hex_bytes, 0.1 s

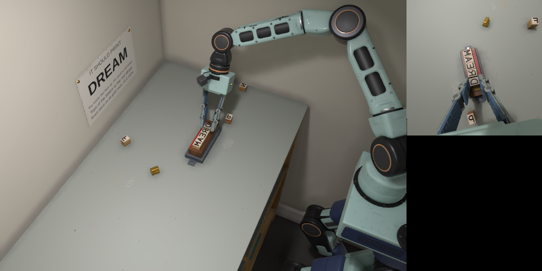R 25 1028 928, -16 92 -37, -91 1 42, 25. Base. Camera 1916, 1 76 65, 100 -1 0

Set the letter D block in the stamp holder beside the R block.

800800800800800800FFF800800800
